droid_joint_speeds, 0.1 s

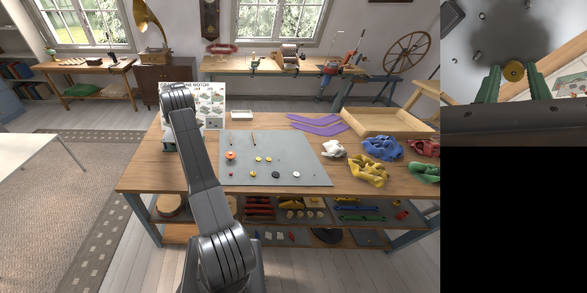R joints -25 68 30 0 82 -123, 751 252 90, -1 0 -100, 53 85 0, 35. Torso joints 430. Base. Head 3 41. Camera -83 5 679, 75 3 -66, 5 -100 0

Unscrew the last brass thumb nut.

[0.00, -0.02, 0.05, -0.02, -0.07, 2.23, 0.68, 0.000, 0.000, 0.000, 0.00, 0.00, 0.00]
